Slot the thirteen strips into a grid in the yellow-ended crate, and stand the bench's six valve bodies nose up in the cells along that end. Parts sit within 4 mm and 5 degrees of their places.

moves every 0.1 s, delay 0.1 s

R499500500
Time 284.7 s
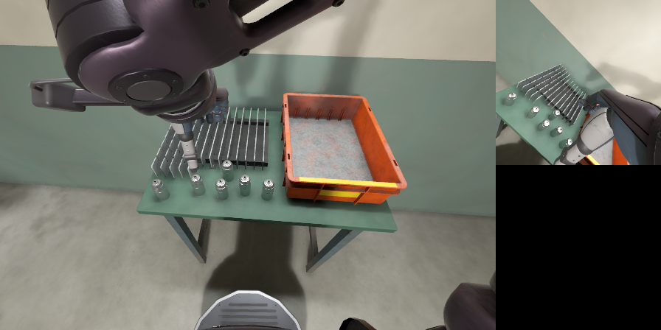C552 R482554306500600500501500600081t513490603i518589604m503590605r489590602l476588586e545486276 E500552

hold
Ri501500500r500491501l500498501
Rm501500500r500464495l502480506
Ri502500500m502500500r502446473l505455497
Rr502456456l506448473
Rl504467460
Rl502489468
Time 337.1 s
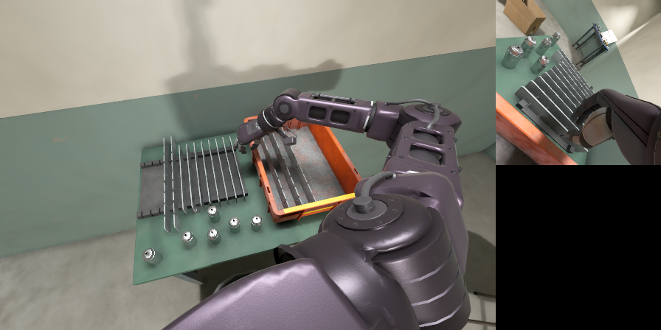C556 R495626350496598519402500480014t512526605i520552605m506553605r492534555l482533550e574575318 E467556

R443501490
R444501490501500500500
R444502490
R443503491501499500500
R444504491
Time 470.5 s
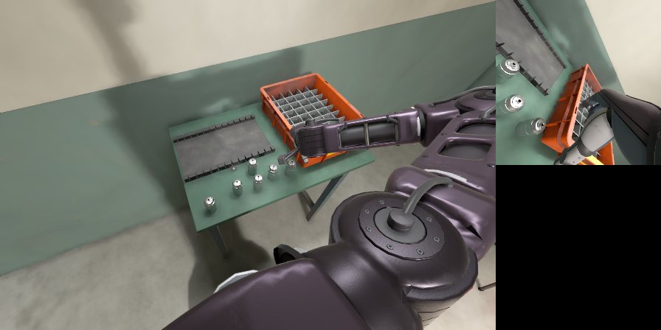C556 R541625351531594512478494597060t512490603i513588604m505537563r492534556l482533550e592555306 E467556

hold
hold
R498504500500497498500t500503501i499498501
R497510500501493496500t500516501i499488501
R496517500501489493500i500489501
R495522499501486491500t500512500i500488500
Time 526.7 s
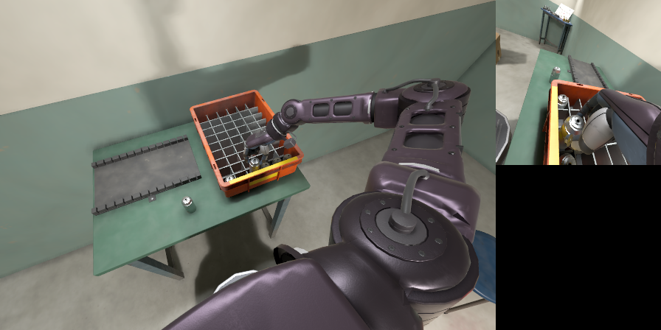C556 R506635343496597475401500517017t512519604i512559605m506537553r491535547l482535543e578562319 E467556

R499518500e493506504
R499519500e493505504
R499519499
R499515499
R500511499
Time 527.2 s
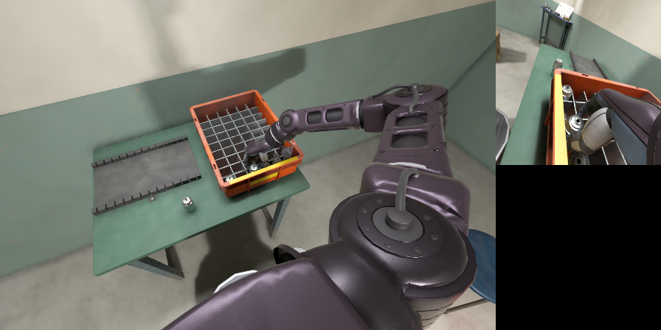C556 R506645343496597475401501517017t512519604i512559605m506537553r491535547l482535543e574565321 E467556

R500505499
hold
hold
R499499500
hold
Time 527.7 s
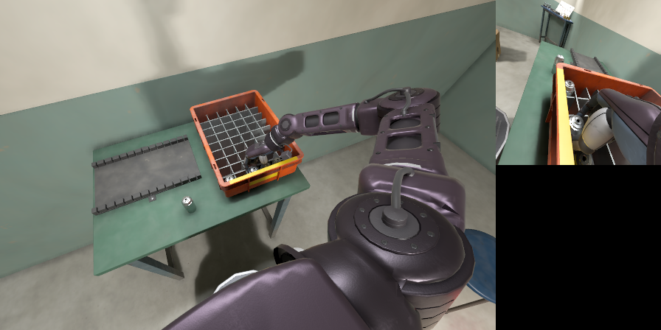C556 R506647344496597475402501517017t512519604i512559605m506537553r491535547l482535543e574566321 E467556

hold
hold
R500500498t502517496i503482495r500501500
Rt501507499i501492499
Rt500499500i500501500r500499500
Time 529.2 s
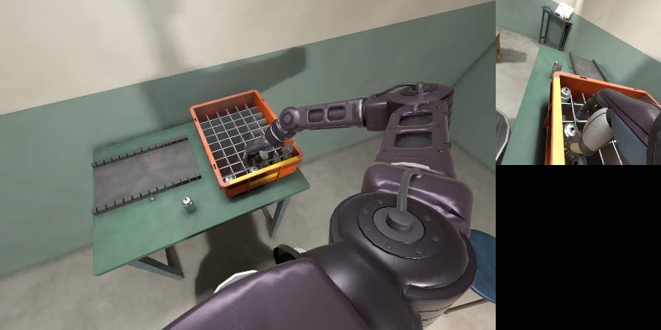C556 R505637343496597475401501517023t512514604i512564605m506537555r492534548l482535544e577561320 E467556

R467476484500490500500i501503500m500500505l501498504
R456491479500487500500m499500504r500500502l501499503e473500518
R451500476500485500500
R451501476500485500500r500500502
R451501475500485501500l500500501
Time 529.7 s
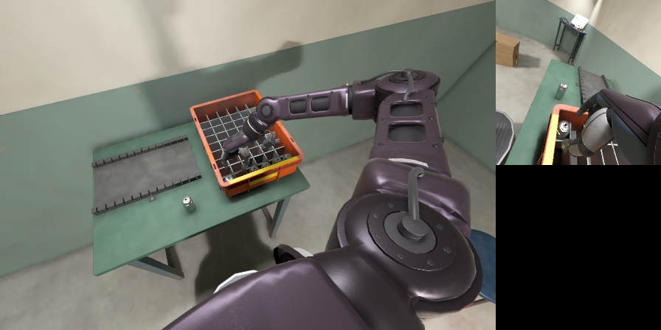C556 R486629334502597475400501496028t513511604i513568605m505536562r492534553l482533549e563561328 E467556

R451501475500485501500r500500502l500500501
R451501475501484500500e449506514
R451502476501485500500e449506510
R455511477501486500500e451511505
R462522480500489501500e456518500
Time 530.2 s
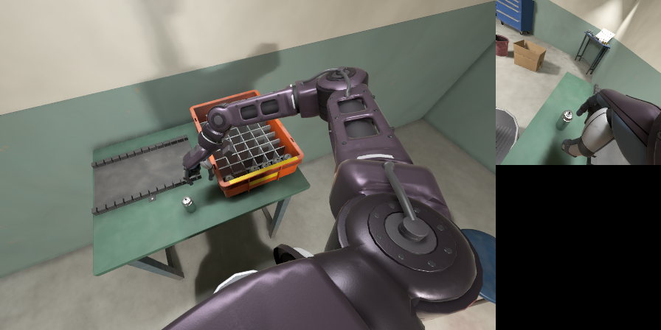C556 R461630322508597477405501469028t513511604i513568605m505536562r492534555l482533550e538566334 E467556

R476526487500493501500
R489523493
R497514497
R499506498
hold
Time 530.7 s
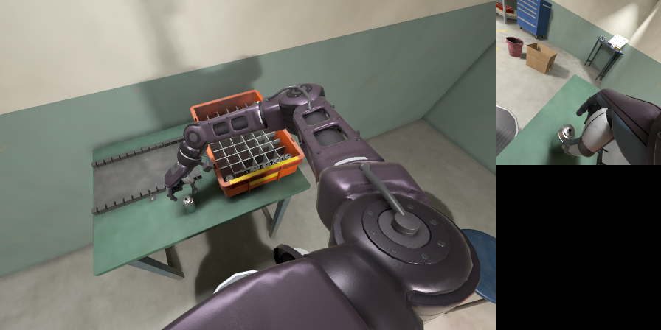C556 R452640318509597477408500461028t513511604i513568605m505536562r492534555l482533550e529573333 E467556

hold
R500508500
R500517500
R499522499
R499520499
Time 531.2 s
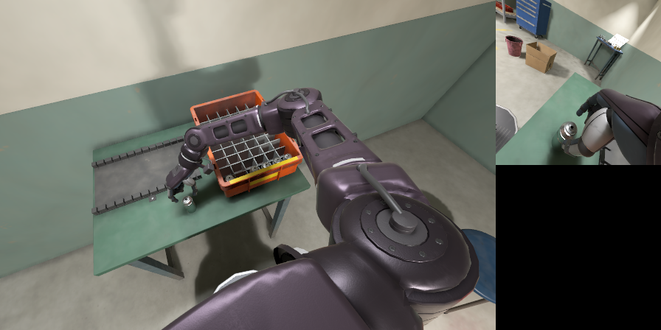C556 R452645318509597477408500461028t513511604i513568605m505536562r492534555l482533550e528577332 E467556

R499513499
hold
hold
Rt500505500i500495500
hold
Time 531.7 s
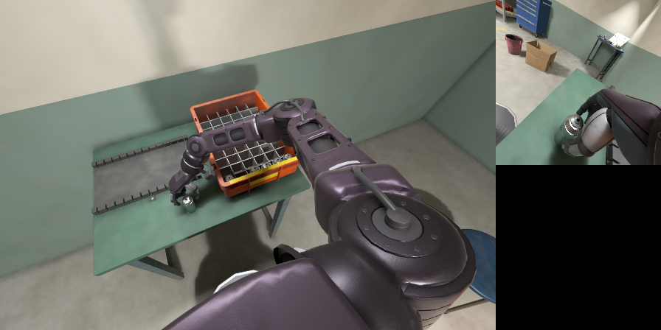C556 R452650318509597478408500461028t513511604i513568605m505536562r492534555l482533550e527579331 E467556

Rt500505500i500495500
Rt500504500i500495500
Rt500504500i500495500
Rt500504500i500495500
Rt500501500i499500500
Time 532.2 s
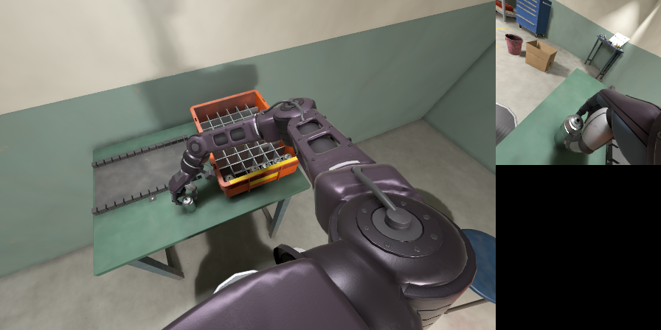C556 R452650318509597478408500461019t513518605i513561606m505536562r492534555l482533550e527579331 E467556

Rt500506499i500492498
Rt501514497i502484496m501500498r500500498l500500498
Rt501520494i503478493m501500497l501500498
R500498499r500500497
R500490499t502521494i503479494m500500497l501500498
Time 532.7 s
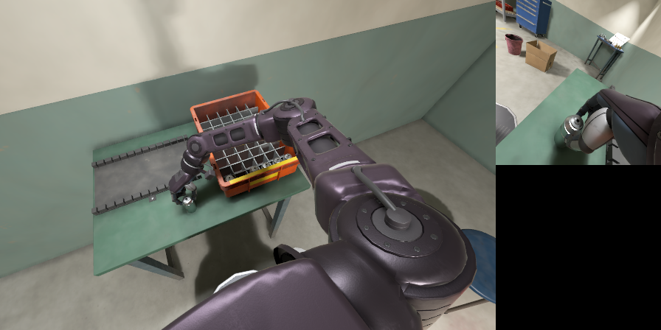C556 R452650318509597478408500461016t513519604i513560605m506536560r492534553l483533548e527579331 E467556

R499478499m500500497r500500498e503484506
R499464499r500500498l500500498
R500452498m500500497r500500498l500500498
R500446498
R502446499500501500500m500500497r500500498l500500498e511469506
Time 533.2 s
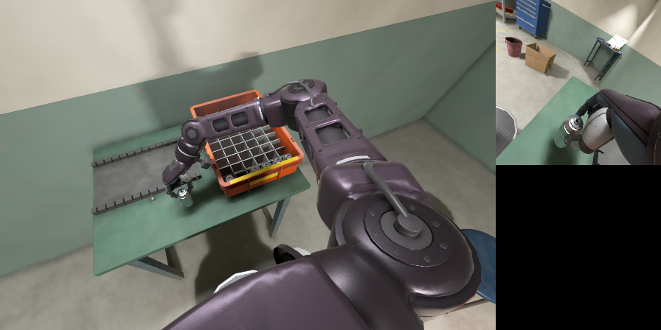C556 R452631318509597478408500461016t512519604i514559605m506536555r492534550l482533545e531567334 E467556

R510452504500504499500e519471504
R520461509500507499500e527474502
R533477515500512500500m500501499r500501498l500501499e540483498
R542489520500516500500e550489493
R548497523500518500500
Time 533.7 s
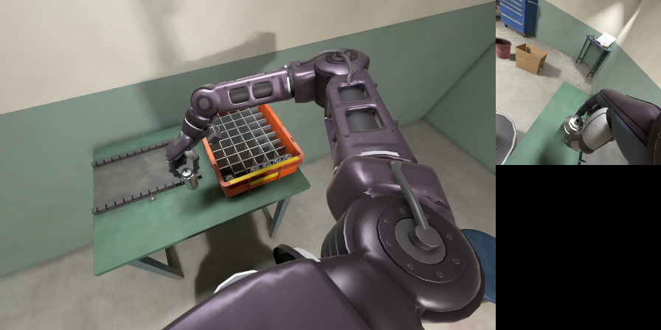C556 R465614324506597477403500477017t512519604i514559605m506537553r492534548l482534543e548555334 E467556

R548499523500518500500
R548500523500518500500
R546500522500517500500t503521494m500501500r499501499l500501500
R542502520500517499500
R536505517500515499500
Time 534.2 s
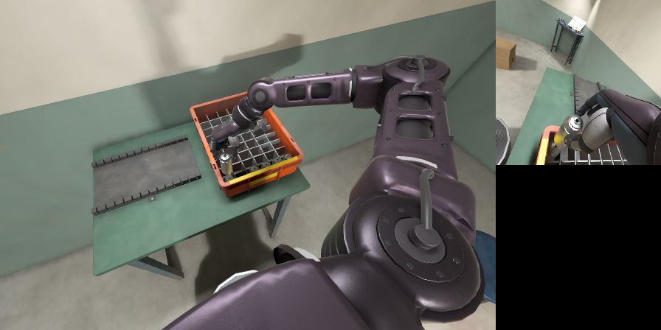C556 R489615337498597476400500510017t513519604i514559605m506538553r491535547l482535543e573555324 E467556

R523513510500509500500
R511521505
R503525501e495505503
R499525499
R499523499
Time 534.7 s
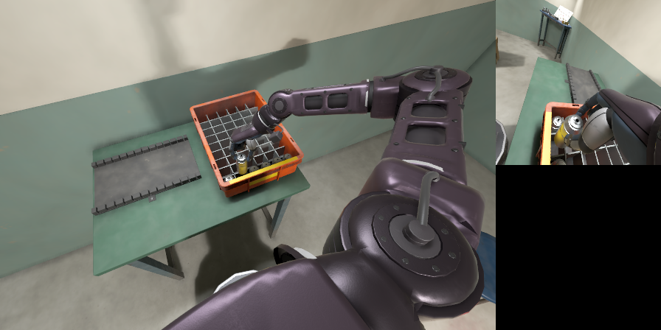C556 R496625340496597476402500517017t513519604i514559605m506538553r491535547l482535543e575557321 E467556

R500520498
R500511499
hold
R499499499
hold
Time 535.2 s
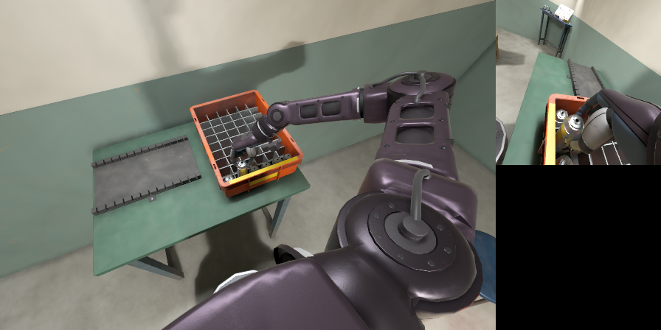C556 R496631340496597477402500517017t513519604i514559605m506538553r491535547l482535543e574559322 E467556

R499500498
R499503498499500499500t504521494r500501500
R500507498498500499500
R500511499
R499512499499500500500
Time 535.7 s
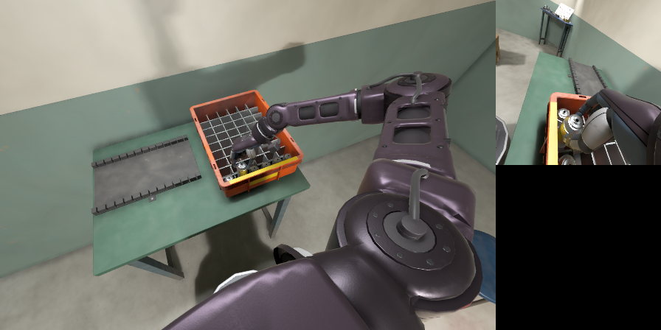C556 R496634339496597475402501517017t515519604i514559605m506538553r491536547l482535543e573561323 E467556

R499515499
R499518500
R499520500
R499519499
R500515499
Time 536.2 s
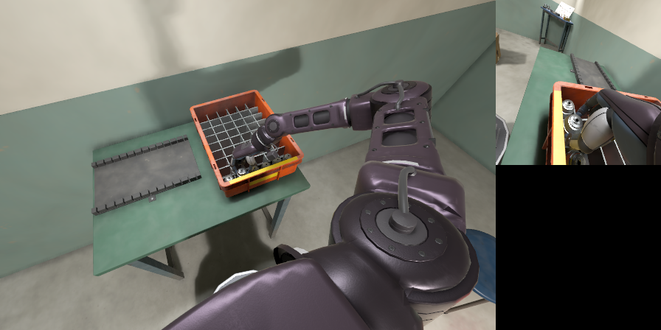C556 R496644339497596474402501517017t515519604i514559605m506538553r491536547l482535543e570566324 E467556

R500510499
R499505499
hold
Rt500521494
hold
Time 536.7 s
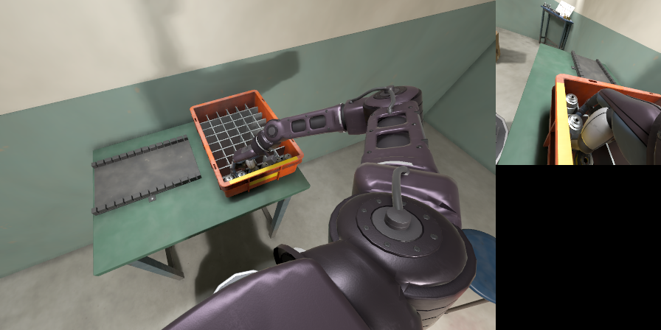C556 R496647340496597474402501517017t515519604i514559605m506538553r491536547l482535543e569567324 E467556

R500500499t500516496i501485496
Rt501506499i500495499
Rt501499500i500501500
Rt501497500i501503500
hold
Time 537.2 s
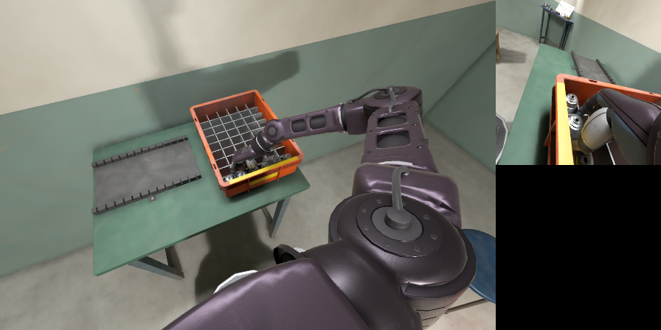C556 R496647340496597474402501517019t515517604i514561605m506538553r491536547l482535543e569567324 E467556

hold
R499498499
R499493498t499498500i500502500
R499485499t499498500
R500473499i499500500e507485499
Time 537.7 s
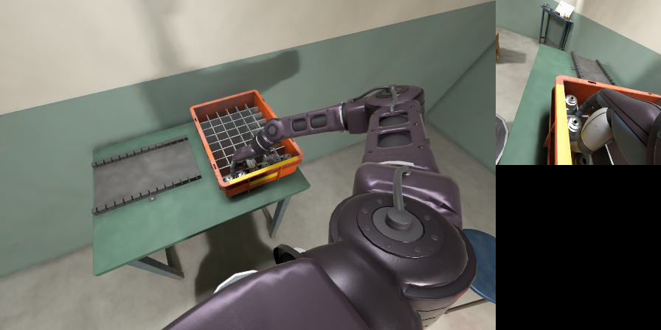C556 R496644340497597474402501517023t515515604i514563605m506538553r491536547l482535543e570566324 E467556

R499462499t499493500i499506500m500499504r500500503l500499503e511480497
R499453499t498482500i499518500m500500505e512478496
R501447498t498476499i499524499m500500505r500498506l501498503
R512449498i500519498m500500505l501499503
R524456497i500510498r500500503l501499503
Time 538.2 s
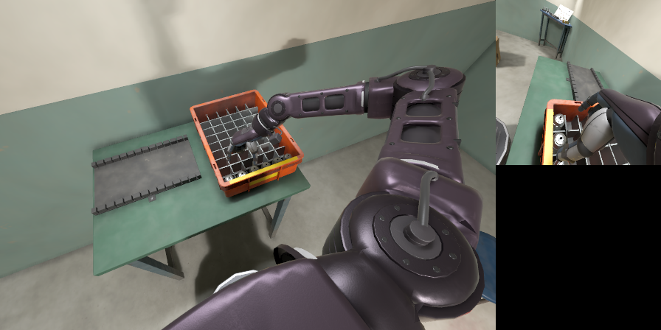C556 R498620340496597475402501518057t513493604i513587605m506538559r491534553l482533547e578555320 E467556

R538468496m500499504r500500502l500500503
R545479496
R540487496
R527492497r500499501
R513496499
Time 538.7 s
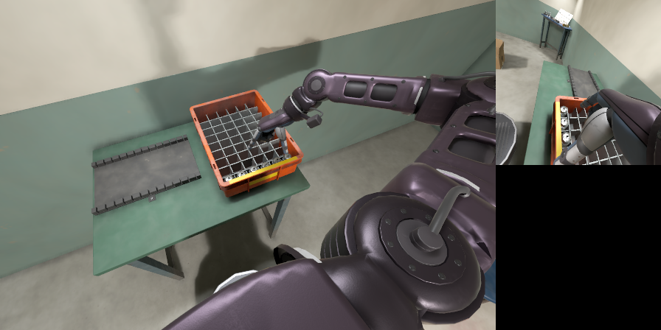C556 R517610338496597475402501517061t513490603i513589604m506537562r491534555l482533550e591552307 E467556

R503499500
hold
hold
hold
hold
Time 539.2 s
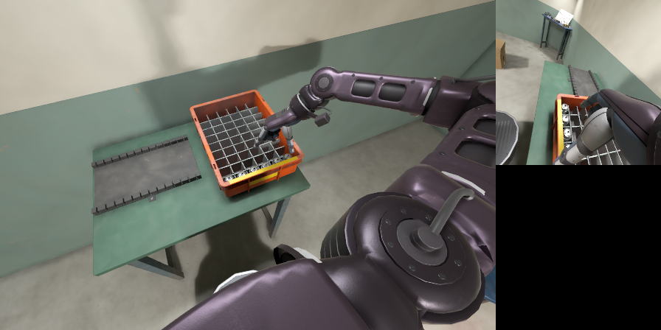C556 R518609338496597474402501517061t513490603i513589604m506537563r491534555l482533550e592552306 E467556

hold
hold
hold
hold
hold
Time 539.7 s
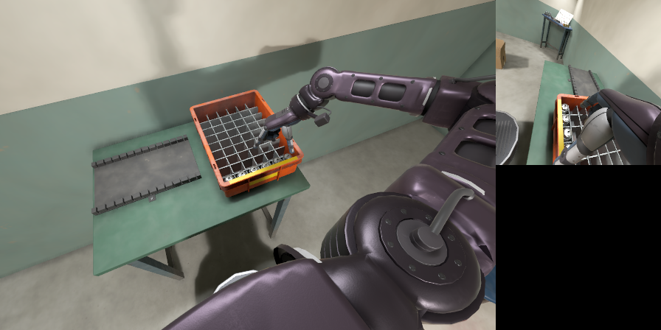C556 R518609338496597474402501517061t513490603i513589604m506537563r491534555l482533550e592552306 E467556

done
